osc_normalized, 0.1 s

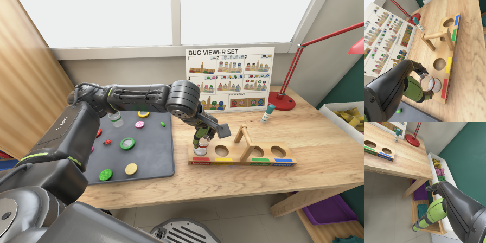R 195 -467 918, 0 0 -100, 99 -14 0, 96, tips 15 -12 123, 21 106 124, 4 106 125, -13 107 122, -28 104 102. L 384 56 821, -10 7 -99, -88 46 12, 43, tips 15 -17 125, 24 -75 125, 6 -75 125, -10 -43 56, -22 -42 51. Base. Head 20 45. Camera 96 26 1196, 67 24 -71, 34 -94 0

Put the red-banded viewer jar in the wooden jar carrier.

[0.000, 0.000, 0.000, 0.000, 0.000, 0.000, -1.00, 0.000, 0.000, 0.000, 0.000, 0.000, 0.000, 0.000, 0.000, 0.000, 0.000, 0.000, 0.000, 0.000, 0.000, 0.000, 0.006, 0.000, -0.010, 0.000, 0.000, 0.000, 0.41, 0.000, 0.000, 0.000, 0.000, 0.000, 0.000, 0.000, 0.000, 0.000, 0.000, 0.000, 0.000, 0.000, 0.000, 0.000, 0.000, 0.000, 0.000, 0.000, 0.000]
